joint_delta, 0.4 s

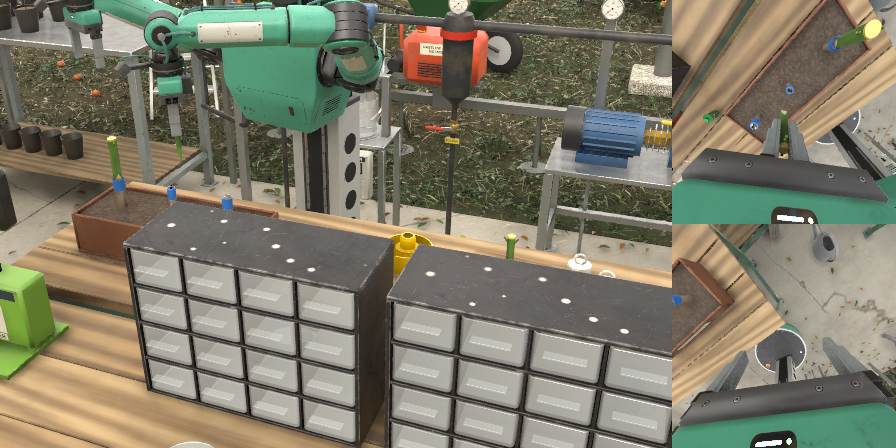R joints 129 51 -100 103 -61 105 -111, 507 -275 357, -1 0 -100, -26 -96 1, 110. L joints 123 26 -110 79 119 -92 4, 649 148 302, 0 1 -100, -69 -72 -1, 11. Torso joints 601. Base. Camera 1763 1314 909, -73 -50 -47, -55 83 -2

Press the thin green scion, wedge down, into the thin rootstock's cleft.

R500501500500500500500500 L484468502475498511522497 B500500500
